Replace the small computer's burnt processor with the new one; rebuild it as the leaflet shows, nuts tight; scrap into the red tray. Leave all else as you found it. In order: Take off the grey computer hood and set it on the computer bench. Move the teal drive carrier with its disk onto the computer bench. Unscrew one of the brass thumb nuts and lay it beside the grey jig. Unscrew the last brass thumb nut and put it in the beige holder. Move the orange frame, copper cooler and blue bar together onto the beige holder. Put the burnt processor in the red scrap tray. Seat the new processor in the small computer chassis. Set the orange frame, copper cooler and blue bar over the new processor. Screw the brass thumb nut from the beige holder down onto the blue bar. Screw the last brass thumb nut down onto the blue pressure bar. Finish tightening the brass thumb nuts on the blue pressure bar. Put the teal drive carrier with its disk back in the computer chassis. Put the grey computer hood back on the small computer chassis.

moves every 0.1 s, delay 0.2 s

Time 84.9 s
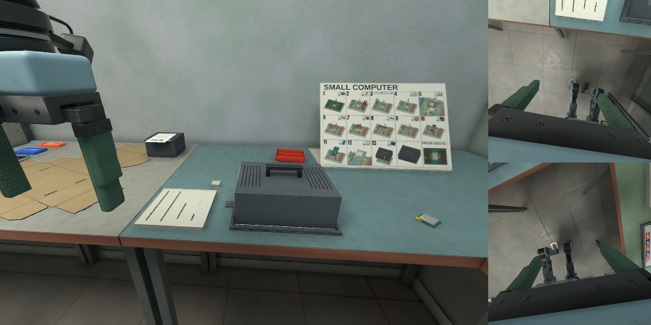C524 R555533266499600500598501480110e619511235 L453530294500600500598500479110e387512278 E511523

hold
R500499500
R500497500e499507509 L500501500
R500493499e498508513 Le498496499
R500491500e498501509 Le497494498
R500489500e498493502 L500501500e497493498
R500486499e499487498 Le496492498
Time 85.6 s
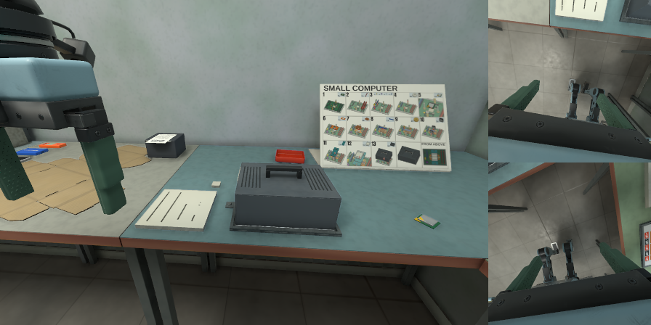C524 R556533266499600500598501480110e619514239 L453531294501600500598500479110e386512278 E511523

R500484500e499484497 Le495491497
R500482500501500500500e499482496 Le495489497
R500482500e499481496 Le495489497
R500480500e498479496 L500501500e495488497
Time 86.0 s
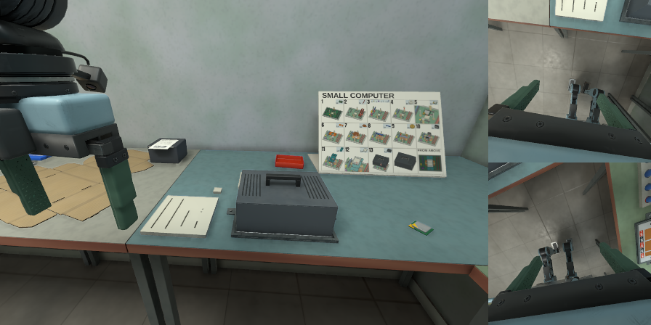C524 R556534269499600501598501480110e618517241 L454539297500600500598500480110e385516280 E511523

R500480500e498479496 Le495487496
R500480500e498479497 Le496488497
R500480500e498479497 Le496488497
R500480501e498479497 L500500500e496487497
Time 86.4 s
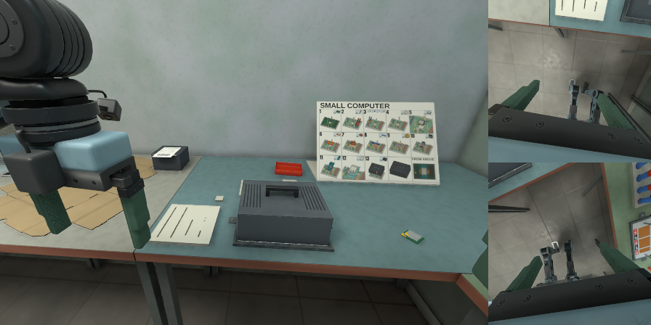C524 R557535272499600501598501480110e619517242 L454548300500600500598500480110e384520281 E511523

R500481501e498480497 Le497488497
R500482500e498482497 Le497489498
R500484500e499484498 Le498491498
R500486500e499486498 L500499500e498491498
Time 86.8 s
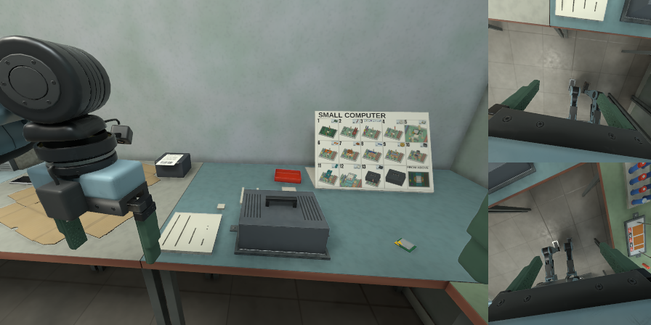C524 R557535275499600501598501480110e618518244 L455558303500600500598500480110e383524283 E511523

R500489501499500500500e499488499 Le498493499
R500492501e499491499
R500494500e499493499 L500499500
R500497500
